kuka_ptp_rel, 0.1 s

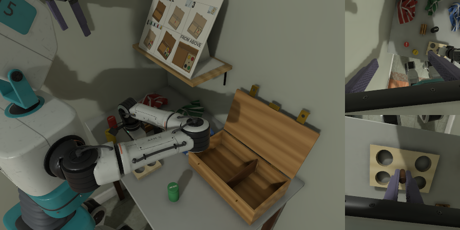R joints 85 35 -98 123 -99 83 -71, 339 -103 47, 0 0 -100, 34 94 0, 15. L joints 158 24 -117 70 138 -110 41, 404 180 528, 17 0 -98, 0 -100 0, 128. Torso joints 322. Base. Camera -99 -637 818, 61 46 -64, 57 -82 -5

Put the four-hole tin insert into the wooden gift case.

R: PTP_REL {A1 0.40, A2 0.05, A3 0.36, A4 0.16, A5 0.56, A6 0.34, A7 0.03}
R: GRIP(0.3)
